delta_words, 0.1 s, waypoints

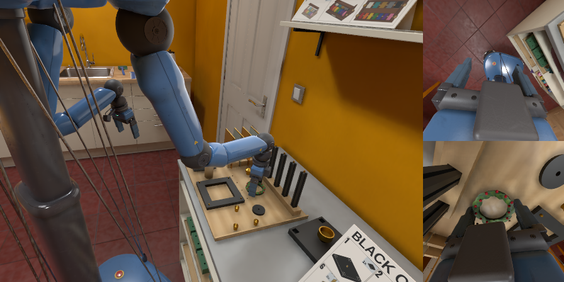R 231 647 786, 0 100 0, -44 0 -90, 89. L -360 513 979, 11 98 18, 85 0 -52, 94. Base. Camera 671, 3 48 88, 100 -6 0

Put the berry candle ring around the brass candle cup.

R up 9 tipaway 0 close 10 L down 1 B500500501
